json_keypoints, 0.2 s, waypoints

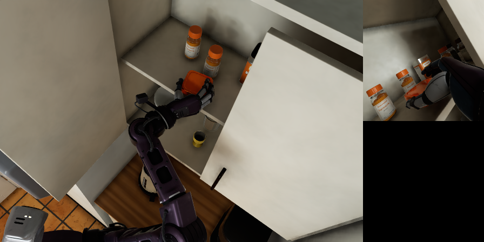R 400 -436 1771, 90 -42 -12, -37 -87 32, 65, tips 17 1 106, 18 75 107, 4 80 106, -11 85 101, -25 83 89. Camera -51 -267 2359, 49 -17 -86, -17 -98 9
{"arm": {"points": [291.7, -385.3, 1785.3, 415.1, -399.0, 1757.3, 384.0, -472.9, 1784.7], "thumb": [16.8, 0.5, 105.5], "index": [17.7, 75.4, 106.6], "middle": [3.5, 80.2, 105.8], "ring": [-10.8, 85.4, 101.4], "little": [-25.0, 82.5, 88.7]}}

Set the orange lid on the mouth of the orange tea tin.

{"arm": {"points": [285.8, -399.8, 1805.8, 405.9, -422.5, 1779.8, 379.4, -482.5, 1803.6], "thumb": [12.9, 10.1, 106.3], "index": [17.8, 75.5, 106.6], "middle": [3.5, 80.0, 105.8], "ring": [-10.3, 81.8, 102.0], "little": [-22.9, 81.1, 88.9]}}
